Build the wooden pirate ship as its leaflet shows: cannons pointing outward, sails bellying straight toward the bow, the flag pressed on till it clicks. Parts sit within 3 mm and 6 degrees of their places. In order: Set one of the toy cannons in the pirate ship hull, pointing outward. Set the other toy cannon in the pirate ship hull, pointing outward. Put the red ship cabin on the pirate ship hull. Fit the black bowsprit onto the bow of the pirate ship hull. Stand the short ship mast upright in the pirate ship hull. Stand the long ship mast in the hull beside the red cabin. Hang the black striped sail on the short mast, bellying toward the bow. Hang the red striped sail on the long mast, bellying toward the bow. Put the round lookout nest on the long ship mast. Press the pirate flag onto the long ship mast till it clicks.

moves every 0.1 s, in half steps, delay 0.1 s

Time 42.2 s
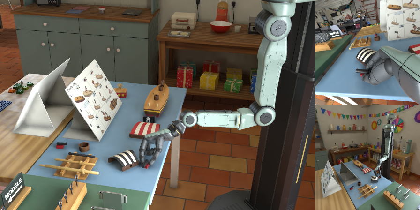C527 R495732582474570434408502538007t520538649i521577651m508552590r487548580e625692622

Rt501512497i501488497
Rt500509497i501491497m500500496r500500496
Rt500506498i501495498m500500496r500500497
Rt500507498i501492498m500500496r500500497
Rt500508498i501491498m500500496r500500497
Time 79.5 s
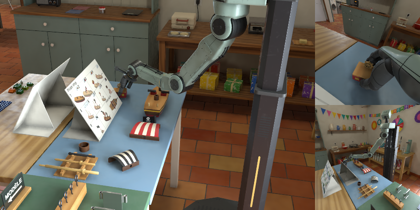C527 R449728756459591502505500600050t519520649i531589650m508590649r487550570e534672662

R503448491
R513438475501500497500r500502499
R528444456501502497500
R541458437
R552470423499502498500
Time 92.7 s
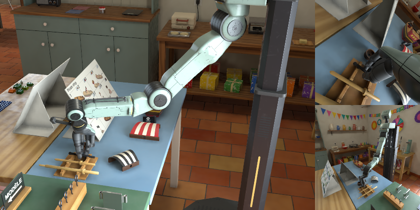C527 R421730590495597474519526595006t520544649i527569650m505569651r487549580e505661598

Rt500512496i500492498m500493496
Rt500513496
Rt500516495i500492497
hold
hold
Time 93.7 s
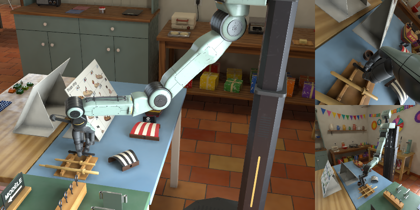C527 R421725590495597474519526595004t519544649i528567651m504567649r487549580e505661598

R464412478496494499500
R448404466493490498500
R440404460493490498500
R441402459492488500500
R446398460492488500500
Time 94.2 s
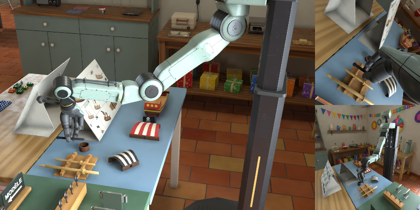C527 R410701583497595470513530594004t519544649i528567651m504567649r487549580e494647594

R450394465492490500500
R447392477490490503500
R443404511489496505500
R442416549490502509500
R444436582493506511500
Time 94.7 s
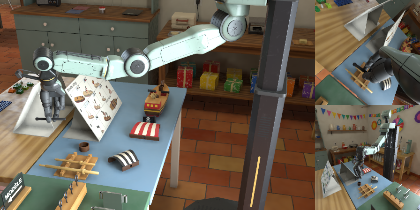C527 R395673576499593462505538592004t519544649i528567651m504567649r487549580e481619592

R447454600493510513500
R454468608495514512500
R459478613495516512500
R464484616498516513500
R472490620500516513500
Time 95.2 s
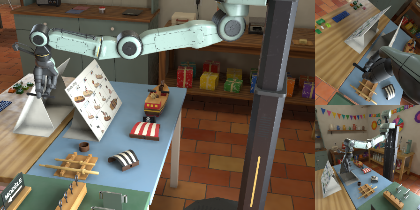C527 R381661602485589457509544589004t519544649i528567651m504567649r487549580e476608608

R478492620500516513500
R483496620500516513500
R490500622502516512500
R493500621502516512500
R497502620501516510500
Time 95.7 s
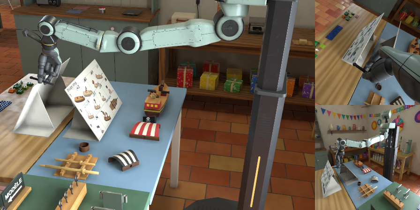C527 R374659636469586460518546587004t519544649i528567651m504567649r487549580e475610625

R500500621501516510500
R506502622504518511500
R512504620504518511500
R518506618503516510500
R523506621503516510500
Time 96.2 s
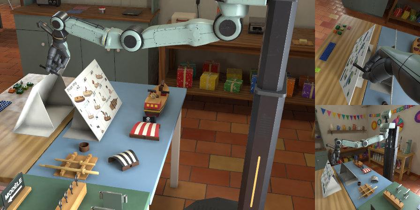C527 R374660670455583467526547584004t519544649i528567651m504567649r487549580e478612641

R524506620504516511500
R528506619505518511500
R535508615505518509500
R539506614505516509500
R541506613505516509500
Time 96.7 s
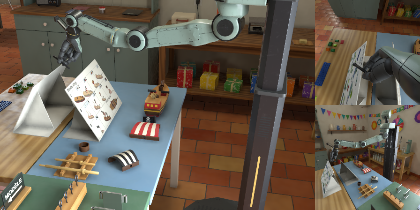C527 R381661704443579478535548581004t519544649i528567651m504567649r487549580e485617656

R545508612505518509500
R551508610505518509500
R556506608505516509500
R560506605505516509500
R563508602506518506500
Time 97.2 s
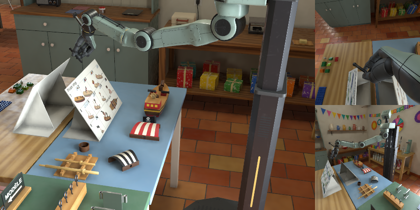C527 R394663735434574490543548576004t519544649i528567651m504567649r487549580e493622670

R567508601506518506500
R570508598504516507500
R573508595504516507500
R579508593506518506500
R582510590506518506500
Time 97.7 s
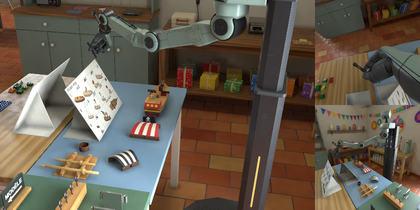C527 R412665764429570504551548571004t519544649i528567651m504567649r487549580e503627681

R585510585506518506500
R588508582506518506500
R593512576506518506500
R596512573506516506500
R599514570504518505500
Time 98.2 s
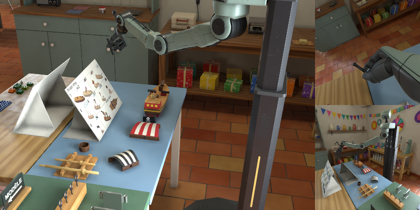C527 R436668788426565520560548564004t519544649i528567651m504567649r487549580e516634689

R602514565504518505500
R604516560504518505500
R606520553504518505500
R608520546504518505500
R612524539502518506500
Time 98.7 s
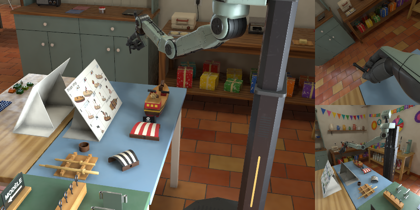C527 R464672807427560534567550556004t519544649i528567651m504567649r487549580e530641694

R614528530499520504500
R614536515497520505500
R608544498495520504500
R596556472490518503500
R580562448485516505500
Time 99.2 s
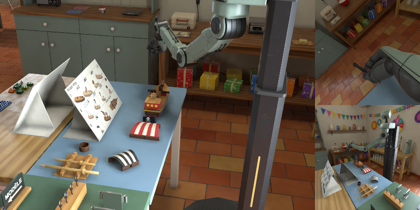C527 R496681813432557546573554542004t519544649i528567651m504567649r487549580e544652693

R566568429482514503500
R554566418480512504500
R541560416482510503500
R535552422484508503500
R525542432488504502500
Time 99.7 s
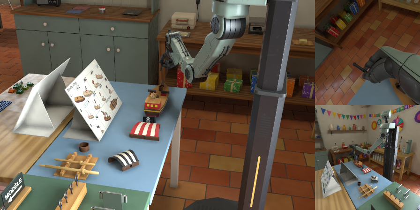C527 R514698795436562546575562523004t519544649i528567651m504567649r487549580e554669679

R514532443490502501500
R504522459494502500500
R500514473
R498506486
hold
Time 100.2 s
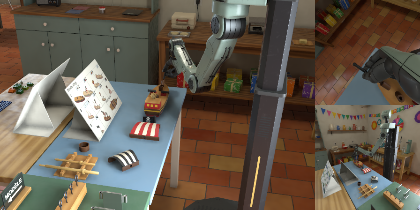C527 R518706781437564543576563516004t519544649i528567651m504567649r487549580e558677669

hold
R500500500
hold
hold
R498504494500498500500
R499508490502498499500
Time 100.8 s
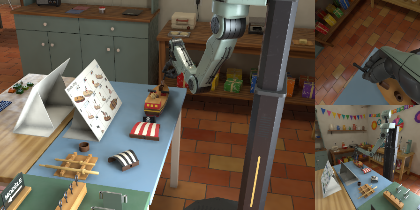C527 R518707780437564543576563516004t519544649i528567651m504567649r487549580e558677669

R498508488
R496506489
R497504490
R497506490
hold
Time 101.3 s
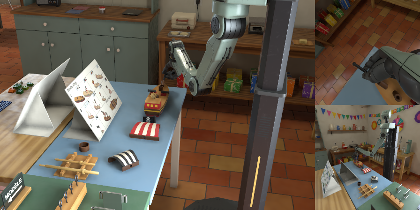C527 R518708778437564543576563517003t520545649i528567651m504567649r487549580e558678667

hold
Rt499495501i499503500m500505502
R500500500
Rm500504502
hold
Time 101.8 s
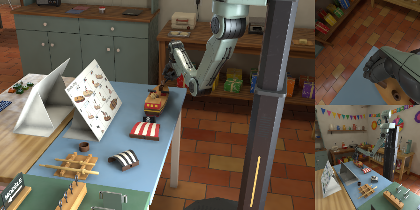C527 R517709777437564543576563517000t518548648i527567649m505566649r487549580e558679666

hold
R497490497
R494476494
R485462484
R473450473
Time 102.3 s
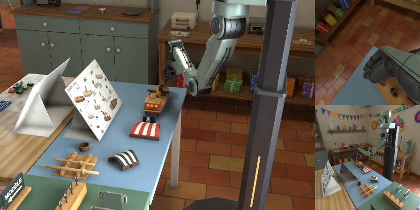C527 R516705776437564543576563517001t518547648i527567650m505567650r487549580e558679666

R457442457
R442436442
R439442437
R441454437
R447466443m500500501
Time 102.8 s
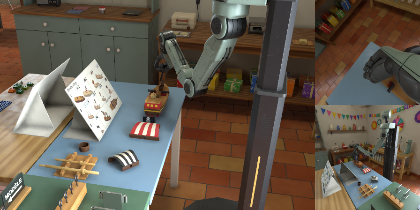C527 R503689762437564544576563517001t518547648i527567650m505567650r487549580e552679663

R457472455
R470482470
R481490481m500500499
R490494488
hold
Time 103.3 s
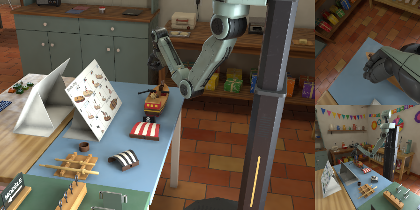C527 R494684752437564543576563517001t518547648i527567650m505567650r487549580e547679660

hold
hold
hold
hold
hold
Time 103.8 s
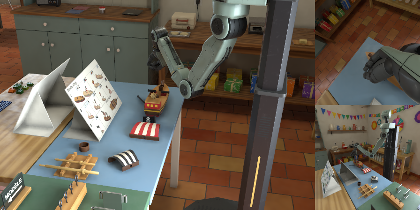C527 R494684752437564543576563517001t518547648i527567650m505567649r487549580e547679660

hold
hold
hold
hold
hold
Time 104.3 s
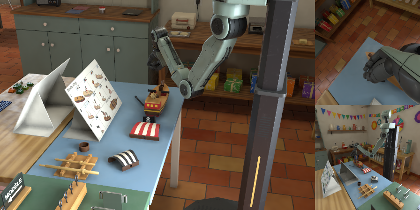C527 R494684752437564543576563517001t518547648i527567650m505567649r487549580e547679660

hold
hold
Rt500499501i501502501
Rt499489503i500514504m500495496
Rt500469504i498533504m502483476
Rt502456501i494541500m502482455
